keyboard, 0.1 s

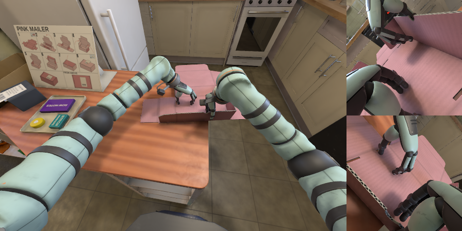R 134 420 346, 1 98 -18, -8 18 98, 24, tips 12 6 104, 18 42 105, 4 43 105. L 40 448 431, 0 100 1, -100 0 2, 48, tips 12 -9 105, 18 -70 105, 3 -70 105. Base. Head 9 38. Camera 1263, -3 78 62, 100 4 0

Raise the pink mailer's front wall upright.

R> f1 k1 e1 x24 thumb 1 13 -5 index -1 -7 -5 middle 0 -4 -2 L> z3
